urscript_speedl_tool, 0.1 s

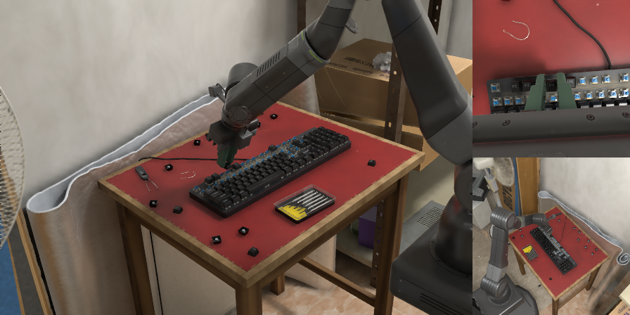R -56 652 1144, -24 94 26, 74 0 67, 15. Base. Camera 710, -2 49 87, 100 5 0

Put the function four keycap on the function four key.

speedl(in_tool([-0.007, 0.000, 0.019, 0.00, 0.00, 0.00]), a=5)
rq_move(226)
set_base([0.000, 0.000, 0.00])
